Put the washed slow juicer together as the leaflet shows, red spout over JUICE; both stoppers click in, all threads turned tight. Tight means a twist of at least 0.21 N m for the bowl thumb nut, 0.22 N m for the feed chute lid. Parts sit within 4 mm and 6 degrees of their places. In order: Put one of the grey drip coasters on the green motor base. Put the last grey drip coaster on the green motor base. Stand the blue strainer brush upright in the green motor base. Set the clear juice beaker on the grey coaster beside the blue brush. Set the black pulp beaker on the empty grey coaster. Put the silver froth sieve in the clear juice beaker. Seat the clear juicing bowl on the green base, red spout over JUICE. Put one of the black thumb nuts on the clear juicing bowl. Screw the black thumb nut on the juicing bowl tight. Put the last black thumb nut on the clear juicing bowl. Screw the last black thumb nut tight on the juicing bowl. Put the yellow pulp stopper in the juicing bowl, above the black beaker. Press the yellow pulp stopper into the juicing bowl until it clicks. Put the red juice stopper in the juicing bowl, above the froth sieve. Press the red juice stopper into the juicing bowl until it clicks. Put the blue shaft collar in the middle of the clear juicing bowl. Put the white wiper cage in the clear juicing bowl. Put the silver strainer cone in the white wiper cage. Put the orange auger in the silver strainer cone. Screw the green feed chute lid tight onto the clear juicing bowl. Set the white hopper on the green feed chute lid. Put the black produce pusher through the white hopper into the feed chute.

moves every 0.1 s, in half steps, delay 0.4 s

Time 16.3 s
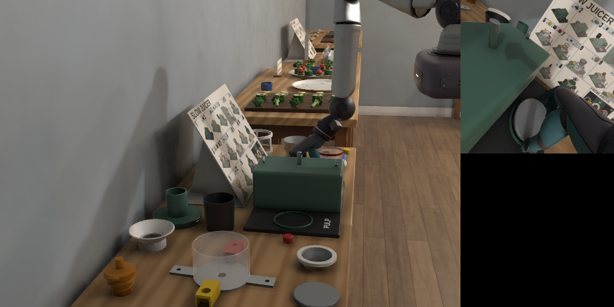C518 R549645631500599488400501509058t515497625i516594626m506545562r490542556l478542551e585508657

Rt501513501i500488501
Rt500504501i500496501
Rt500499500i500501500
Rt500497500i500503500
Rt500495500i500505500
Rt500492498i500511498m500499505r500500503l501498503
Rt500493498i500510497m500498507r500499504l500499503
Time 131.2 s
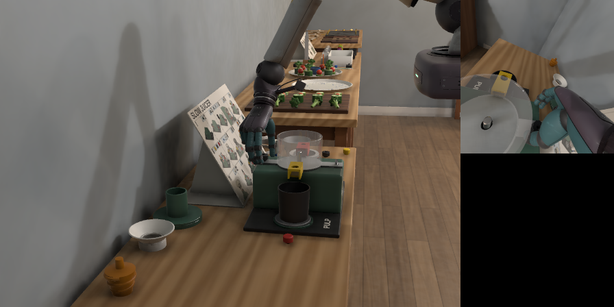C518 R519616601512599493445500416056t518512625i523583625m506583625r490540566l479539560e565487621

hold
R502498500500488502500t500505500i500494500m500495500
R502498500502476506500e496508500
R502500498502464508500m500495500
R502500498502458510500t500504500i500496500m500495500
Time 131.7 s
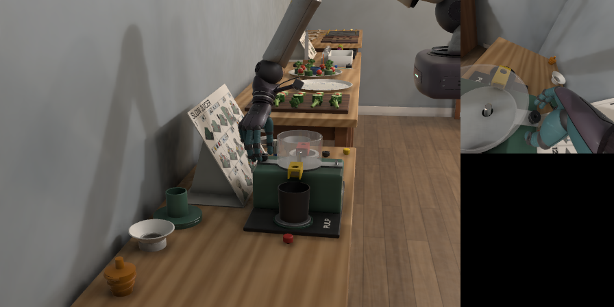C518 R519616606512599493445500416056t515511624i523583625m506583625r490540566l479539560e565488622

R504500498502454510500t500504500i500496500m500495500
R504500500502452512500i500496500m500495500
R504500500504452512500t500504500i500496500m500495500
R504500500504452512500t500504500i500496500m500495500
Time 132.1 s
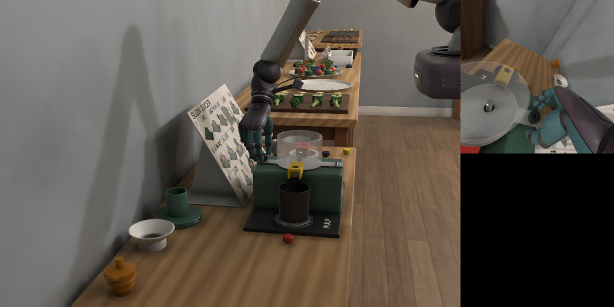C518 R518616606510599494454500411047t515516624i523577625m506578625r490540566l479539560e564489622

R504500500502456510500t500504500m500495500e492512494
R504500500502462508500t500504500i500497500m500495500
Rt499504500i500497500m500495500
Rt499504500i500497501m500495500
